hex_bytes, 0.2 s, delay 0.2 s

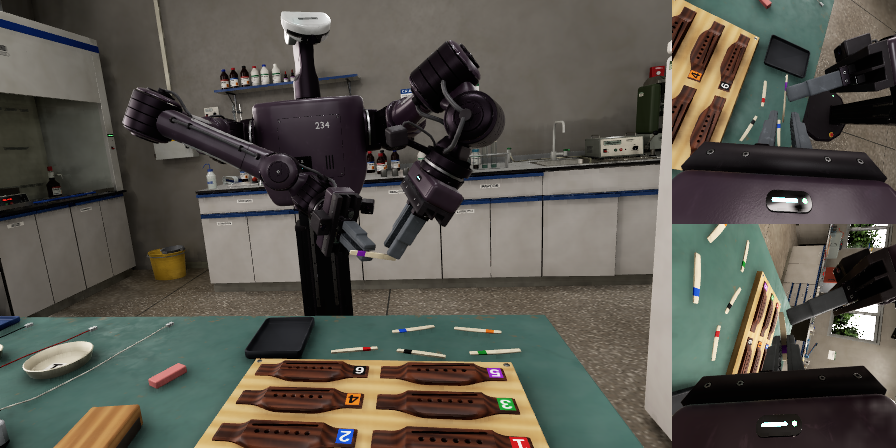R 31 164 620, 40 32 -86, 27 -94 -23, 7. L 76 158 607, -53 83 18, -4 -24 97, 18. Camera 314, -2 19 98, 100 8 0

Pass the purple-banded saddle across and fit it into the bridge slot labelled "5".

800800800800800800FED80380380C800800800FFC
